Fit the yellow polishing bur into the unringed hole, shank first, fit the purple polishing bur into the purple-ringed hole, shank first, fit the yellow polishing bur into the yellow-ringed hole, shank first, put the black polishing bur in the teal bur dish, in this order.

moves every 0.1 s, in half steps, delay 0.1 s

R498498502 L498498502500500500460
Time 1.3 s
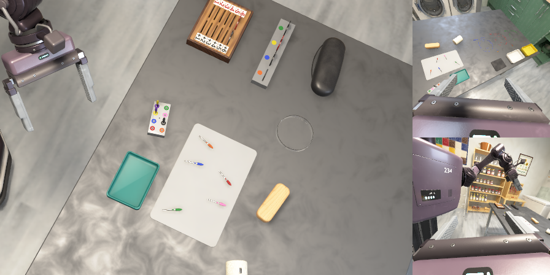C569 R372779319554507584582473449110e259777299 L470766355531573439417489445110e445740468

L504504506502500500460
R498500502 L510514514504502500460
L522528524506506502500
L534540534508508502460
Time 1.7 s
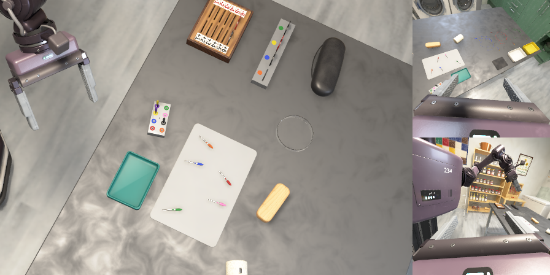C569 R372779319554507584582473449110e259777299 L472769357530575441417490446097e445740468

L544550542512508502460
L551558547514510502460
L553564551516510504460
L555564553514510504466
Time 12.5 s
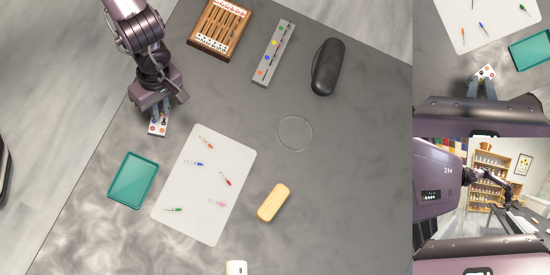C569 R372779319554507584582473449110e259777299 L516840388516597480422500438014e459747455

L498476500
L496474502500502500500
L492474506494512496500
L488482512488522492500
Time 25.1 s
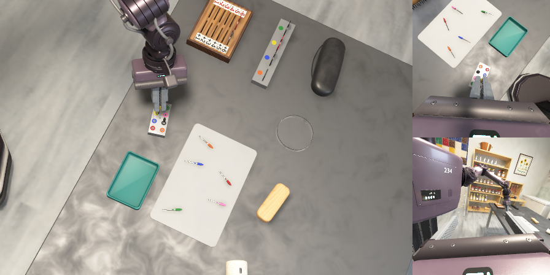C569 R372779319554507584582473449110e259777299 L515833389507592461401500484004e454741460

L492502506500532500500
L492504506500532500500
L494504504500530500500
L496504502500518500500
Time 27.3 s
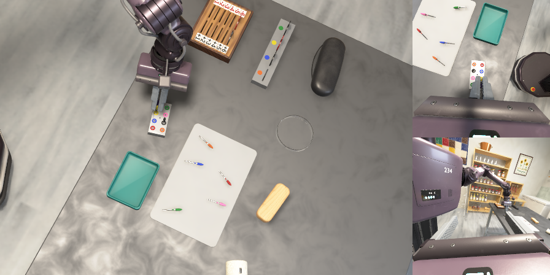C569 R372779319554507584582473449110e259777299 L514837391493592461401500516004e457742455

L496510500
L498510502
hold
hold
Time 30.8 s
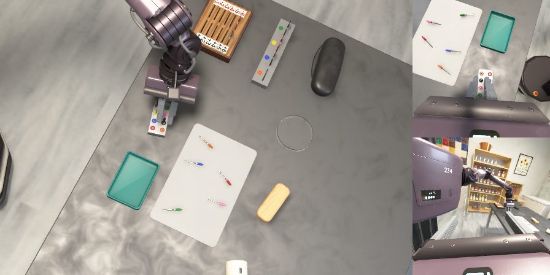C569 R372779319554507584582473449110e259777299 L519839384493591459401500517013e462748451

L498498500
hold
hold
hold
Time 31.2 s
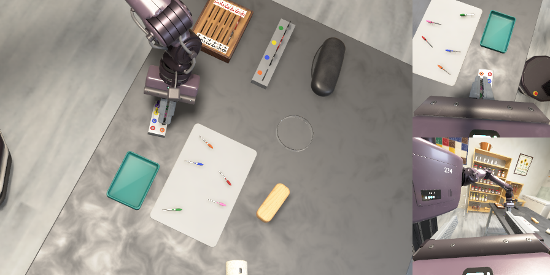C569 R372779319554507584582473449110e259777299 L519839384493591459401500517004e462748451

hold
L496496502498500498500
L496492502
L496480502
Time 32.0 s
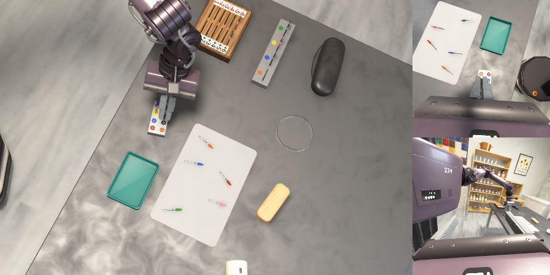C569 R372779319554507584582473449110e259777299 L519833384494590458401501516004e460745452

L488460476494480498500
L486474468492474496500
L486482464490470494500
L486490460490466494500
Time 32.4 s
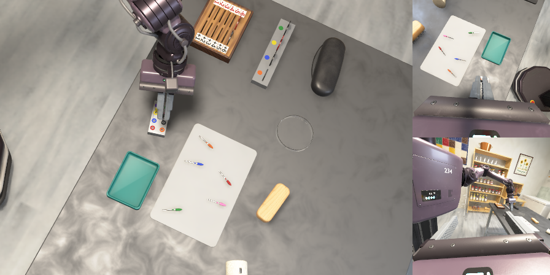C569 R372779319554507584582473449110e259778299 L517824380501589454400503503004e456743457

L482494456488466496500
L479496450488468496500
L477498444490468494500
L475502444490466494500
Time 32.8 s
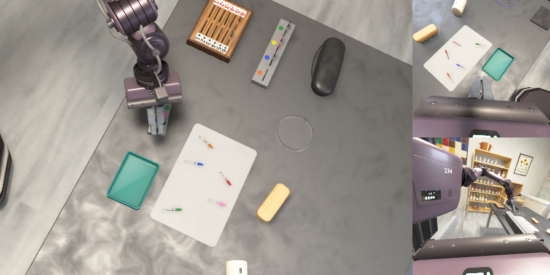C569 R372779319554507584582473449110e259778299 L514823370516584449403505478004e454743460

L475504446488466496500
L477508452488468496500
L482510460490468494500
L486512464490466494500
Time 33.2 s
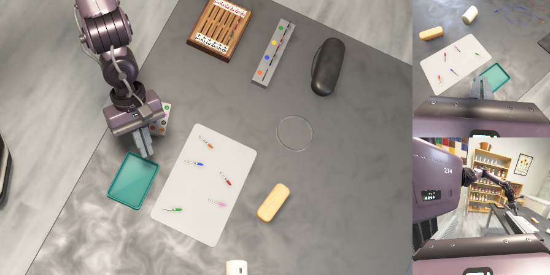C569 R372779319554507584582473449110e259778299 L509825358532579449412506453004e456747459

L488514470490466496500
L490516478490468496500
L492518484490468494500
L494522490490468494500
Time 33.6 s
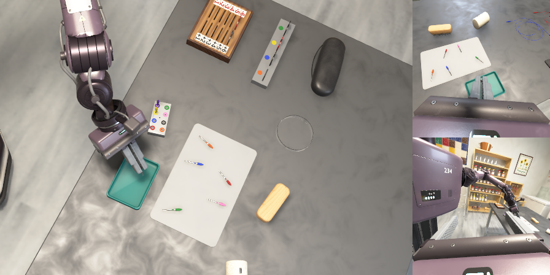C569 R372779319554507584582473449110e259778299 L507828351548574453427504432004e460752455

L498524494490468494500
L500524498492472496500
L500522502494478498500
L498512502496488498500
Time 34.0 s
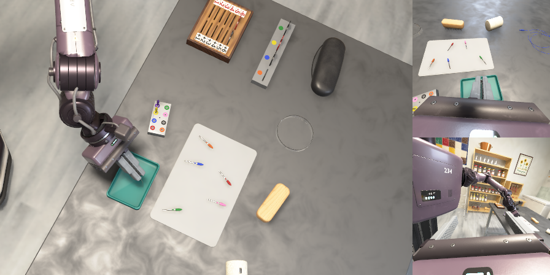C569 R372779319554507584582473449110e259778299 L506834349560569460445501417004e464758450

L498502502
hold
hold
L498508500
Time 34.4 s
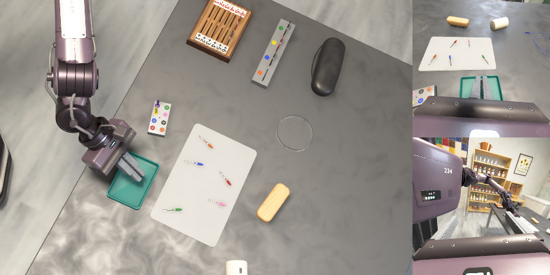C569 R372779319554507584582473449110e259778299 L507835350563568463449500414004e465759448

L498518502
L498520502
L498514502
L492508504502500502500
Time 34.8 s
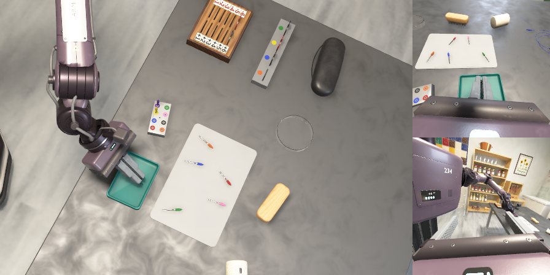C569 R372779319554507584582473449110e259778299 L507839350563568463449500414004e465760448

L484508508504500506500
L482512510506500512500
L484516510510502516500
L488516508512502520500
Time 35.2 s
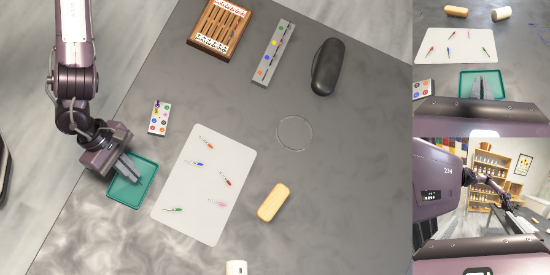C569 R372779319554507584582473449110e259778299 L504841351559573465449500414004e465760448

L490518506514500522500
L492516504514500524500
L494514504512500522500
L496508502508500514500
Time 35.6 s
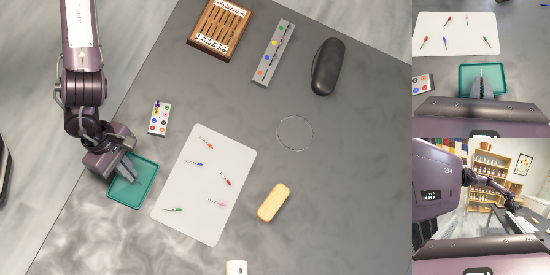C569 R372779319554507584582473449110e259778299 L502844352546584472448500414004e467763444

hold
hold
L498498502500500500514
hold
hold
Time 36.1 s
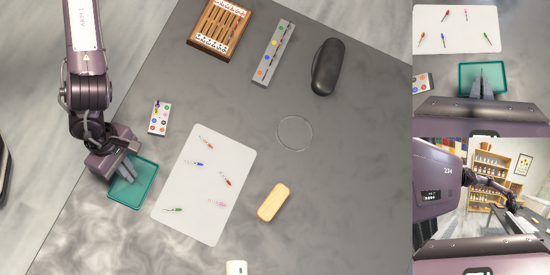C569 R372779319554507584582473449110e259778299 L502845352543586474449500414004e467765443

hold
L498496502
L498480502
L498460502
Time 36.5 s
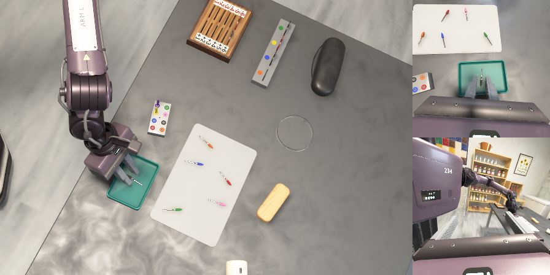C569 R372779319554507584582473449110e259778299 L502845352543586474449500414018e467765443

L494434504
L488416506
L482412510
L478420512
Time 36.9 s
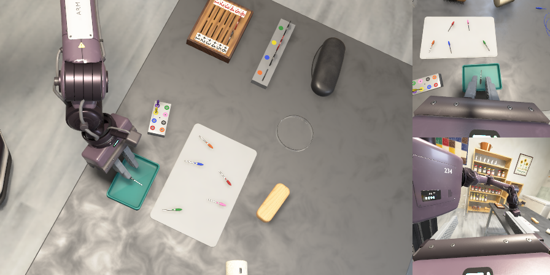C569 R372779319554507584582473449110e259778299 L501832353543586474448500414018e467762445

L482438510
L486458508
L492480504
hold
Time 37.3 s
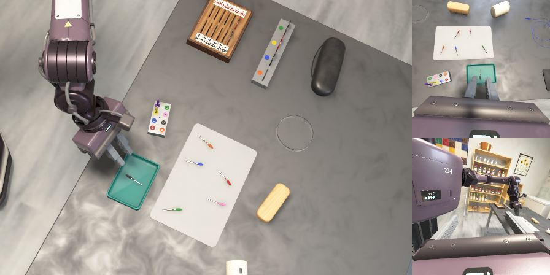C569 R372779319554507584582473449110e259778299 L497819355543586474448500414018e466760446

hold
L498498502
hold
hold
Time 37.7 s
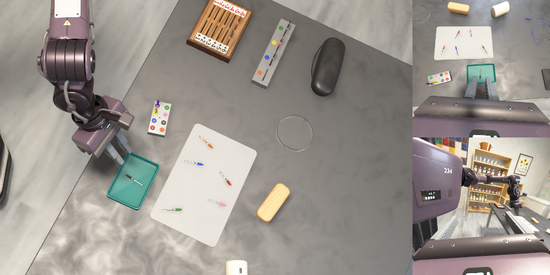C569 R372779319554507584582473449110e259778299 L497818355543586474449500414018e466760446

hold
hold
hold
hold
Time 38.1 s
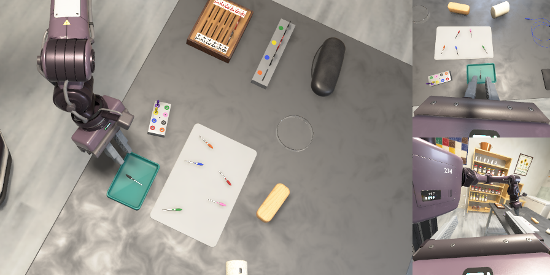C569 R372779319554507584582473449110e259778299 L497818355543586474449500414018e466760446

hold
hold
hold
hold
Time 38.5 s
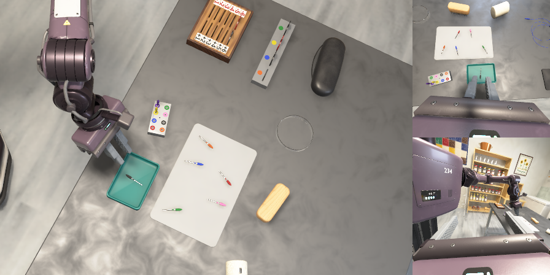C569 R372779319554507584582473449110e259778299 L497818355543586474449500414018e466760446

done
